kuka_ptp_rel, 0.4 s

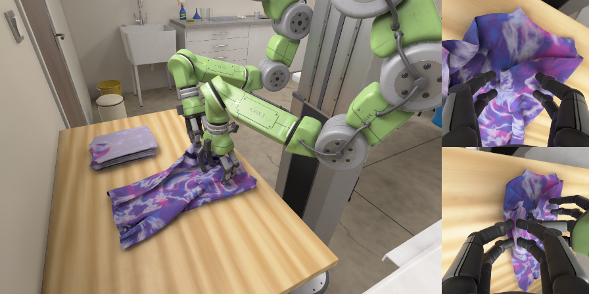R joints 6 -49 52 103 149 145 28, 279 -113 76, -8 43 -90, -9 89 44, 0, tips 19 -8 144, 18 8 144, -18 8 144, -18 -8 143. L joints -49 -39 51 92 48 -131 36, 257 -4 32, 0 0 -100, -48 88 0, 66, tips 18 41 146, 18 -41 147, -18 -41 146, -18 41 147. Torso joints 746. Base. Camera 437 542 518, -27 -78 -57, -95 32 1

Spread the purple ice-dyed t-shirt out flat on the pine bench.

R: PTP_REL {A1 -0.73, A2 -0.35, A3 -2.53, A4 3.28, A5 2.42, A6 -3.76, A7 4.02}
R: GRIP(0.0)
L: PTP_REL {A1 0.22, A2 -1.08, A3 -0.03, A4 1.00, A5 -0.13, A6 0.20, A7 -0.35}
L: GRIP(56.8)
L: SET_thumb({thumb_x 0.0, thumb_y -6.4, thumb_z -1.0})
L: SET_index({index_x 0.0, index_y 7.7, index_z -1.1})
L: SET_middle({middle_x 0.0, middle_y 7.6, middle_z -1.0})
L: SET_ring({ring_x 0.0, ring_y -7.7, ring_z -1.2})
